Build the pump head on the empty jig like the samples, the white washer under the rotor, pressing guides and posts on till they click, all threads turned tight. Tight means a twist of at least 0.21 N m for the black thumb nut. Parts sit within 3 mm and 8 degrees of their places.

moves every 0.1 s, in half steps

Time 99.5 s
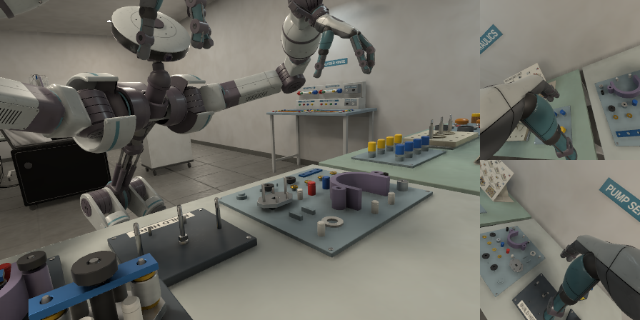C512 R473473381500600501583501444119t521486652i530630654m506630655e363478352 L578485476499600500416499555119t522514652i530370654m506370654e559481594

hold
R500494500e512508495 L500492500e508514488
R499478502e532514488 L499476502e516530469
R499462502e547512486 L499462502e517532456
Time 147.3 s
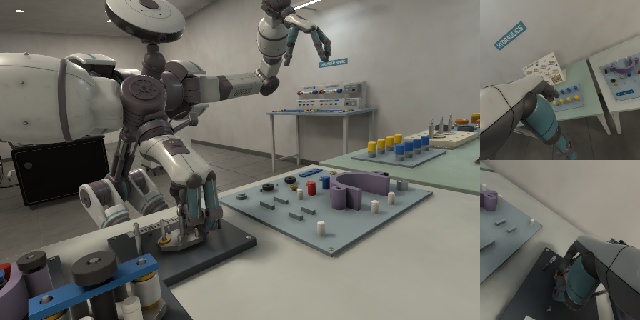C512 R478551365503600495559494419005t524540633i527575636m509555579e351482353 L563470529499600500416499555119t522514652i530370654m506370654e535482636

Rt500498500
hold
hold
R500488500
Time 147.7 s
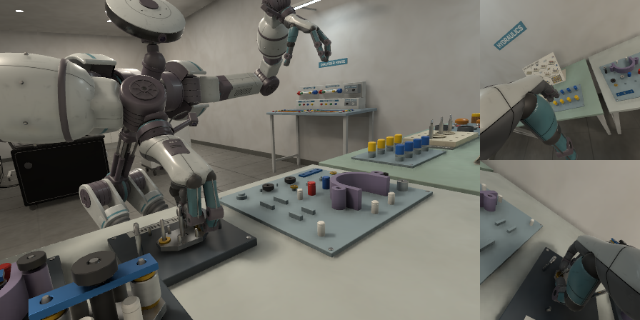C512 R478551365503600495559494419008t524538633i527577636m509555579e351482353 L563470529499600500416499555119t522514652i530370654m506370654e535482636

R500466500
R500438500
R500414500i499501500m500500502
R500414500m500499507e497478503
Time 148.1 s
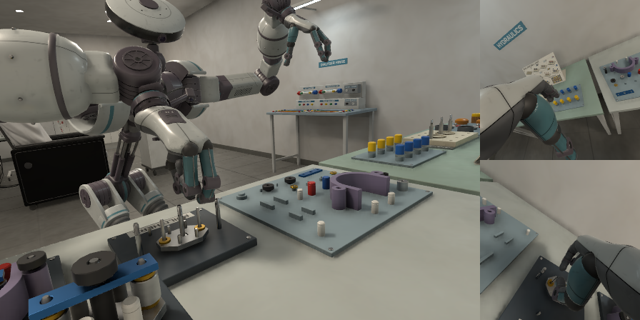C512 R478539365504600495559494419008t524538633i527577636m509555579e350480354 L563470529499600500416499555119t522514652i530370654m506370654e535482636

R500438500m500498509e496478502
R500466500m500499509
Rm500500507
hold
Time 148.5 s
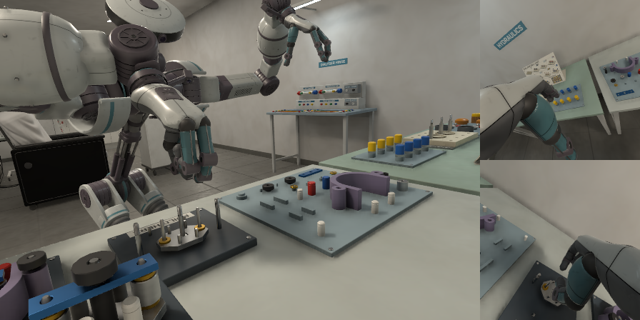C512 R478530365503600495559494419008t524538633i526578636m509554591e349477354 L563470529499600500416499555119t522514652i530370654m506370654e535482636

R500500500m500501503
hold
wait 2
Rt500497505i498506506
Rt500483516i496521517
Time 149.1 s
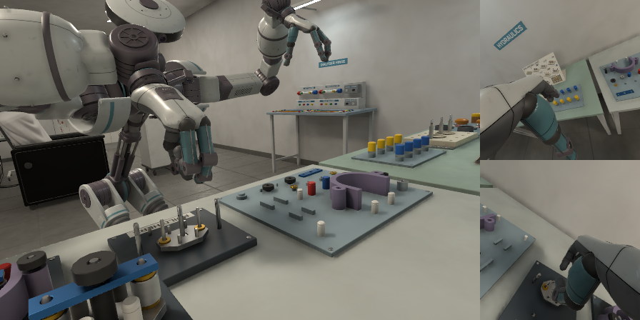C512 R478530365503600495559494419012t524536636i525581639m509554593e350477354 L563470529499600500416499555119t522514652i530370654m506370654e535482636

Rt501468520i496539518
Rt499459514i498540510
Rt498466504i499530500
Rt497480499i500514498
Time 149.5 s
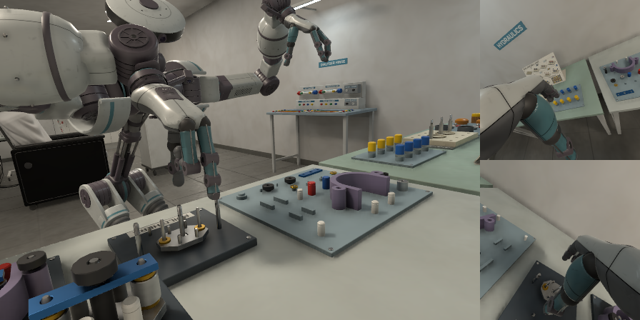C512 R478530365503600495559494419077t523493653i521627653m509554593e350477354 L563470529499600500416499555119t522514652i530370654m506370654e535482636

Rt498490498
hold
hold
R518504497t500508501i500497501
R538508496502500501500t500511502i500494502
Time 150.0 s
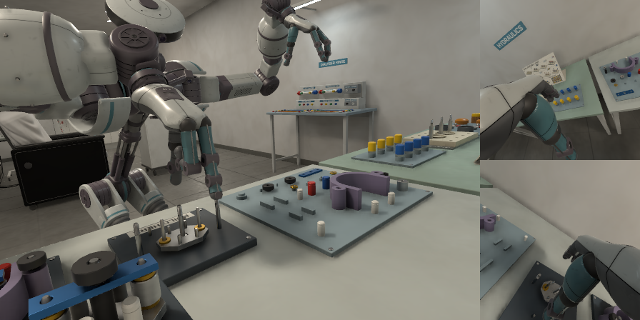C512 R479530365503600495559494419083t522488652i521629653m509554593e351477354 L563470529499600500416499555119t522514652i530370654m506370654e535482636

R551510497t500514501i500491502
R554510496t500512500i500490501
R552508495500500500500t500510500i500489500
R549508495t500510500i500490500
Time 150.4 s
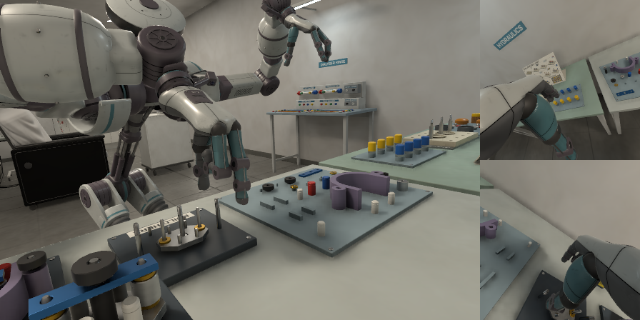C512 R491532364502600496559496419061t522504653i522616655m509554593e363473351 L563470529499600500416499555119t522514652i530370654m506370654e535482636

R551510497503500500500t500510500i500490500e552484492
R551510497t500511500i500490500e555484495
R551510497t500511500i500490500e552488495
R551510497500500500500t500510500i500490500e554488496
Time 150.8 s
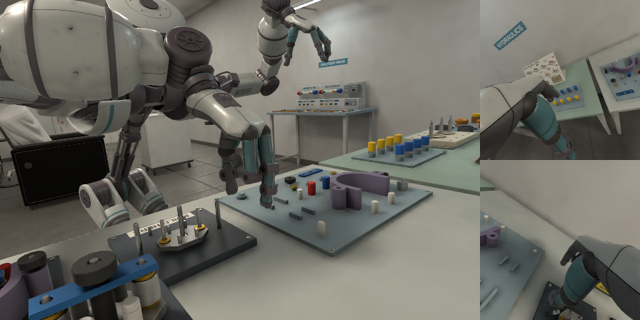C512 R502535363502600498559497419042t522517653i522604655m509554593e375470350 L563470529499600500416499555119t522514652i530370654m506370654e535482636

R552510495t500509500i500489500
R552510495502498501500t499508500i500489500
R551510497t500508500i501489500
R551510497t500509500i501489500
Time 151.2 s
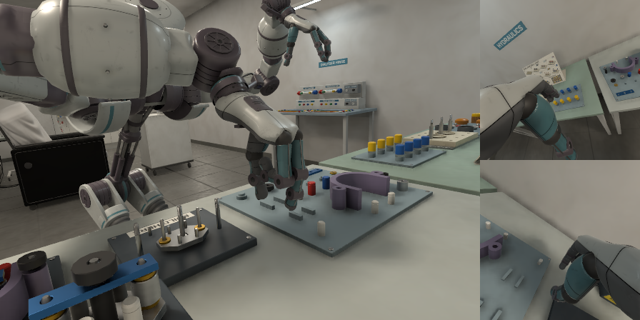C512 R513537362500600499560499420025t521527653i522590655m509554593e387469349 L563470529499600500416499555119t522514652i530370654m506370654e535482636

R551510497501500498500t500510500i501489500
R551510497t500508500i501494500
R549508495t500504500i501495500
R549510495500500500500t500499500e549494505
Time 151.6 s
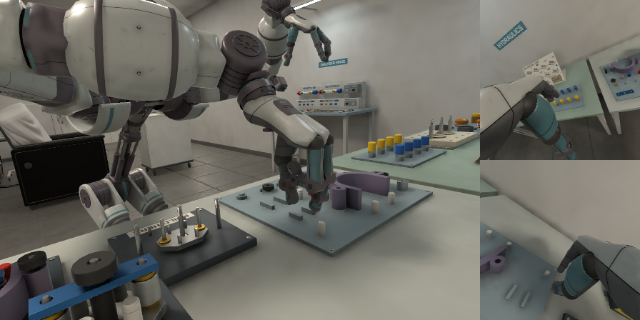C512 R524539362501600500560499420011t521536654i523581655m509554593e398469350 L563470529499600500416499555119t522514652i530370654m506370654e535482636

R538518496t501509497i502487497m500500498
R525522498500500500500t500501500i500499500m499500500
R511518499t500501500
R503508500m500500501
